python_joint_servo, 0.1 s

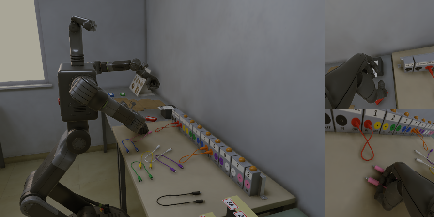R joints 51 -15 -94 79 15 -110 141, 362 157 -6, 20 18 -96, 69 -73 0, 0, tips 18 39 104, 19 55 106, 6 43 66, -10 40 59, -21 40 53. L joints 84 76 -77 108 69 -61 63, 505 360 233, 11 -30 -95, -94 -34 0, 13, tips 17 -27 107, 18 -67 108, 6 -43 74, -10 -41 66, -22 -39 59. Torso joints 314. Base. Camera -6 -1337 652, 31 90 -30, 95 -32 1
right.servo_j([0.893, -0.266, -1.635, 1.373, 0.266, -1.915, 2.461])
right.gripper.move(0.000)
right.move_thumb(0.018, 0.039, 0.104)
right.move_index(0.019, 0.055, 0.106)
right.move_middle(0.006, 0.043, 0.066)
right.move_ring(-0.010, 0.040, 0.059)
right.move_little(-0.021, 0.040, 0.053)
left.servo_j([1.463, 1.326, -1.348, 1.889, 1.196, -1.057, 1.098])
left.gripper.move(0.013)
left.move_thumb(0.017, -0.027, 0.107)
left.move_index(0.018, -0.067, 0.108)
left.move_middle(0.006, -0.043, 0.074)
left.move_ring(-0.010, -0.041, 0.066)
left.move_little(-0.022, -0.039, 0.059)
torso.move(0.314)
base.move(0.000, 0.000, 0.000)

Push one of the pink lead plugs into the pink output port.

right.servo_j([0.905, -0.268, -1.621, 1.392, 0.272, -1.938, 2.452])
right.move_thumb(0.019, 0.046, 0.102)
right.move_index(0.020, 0.050, 0.103)
right.move_middle(0.006, 0.043, 0.064)
right.move_ring(-0.010, 0.041, 0.057)
right.move_little(-0.021, 0.041, 0.051)
left.move_index(0.017, -0.067, 0.108)
left.move_ring(-0.010, -0.041, 0.065)
left.move_little(-0.021, -0.039, 0.058)
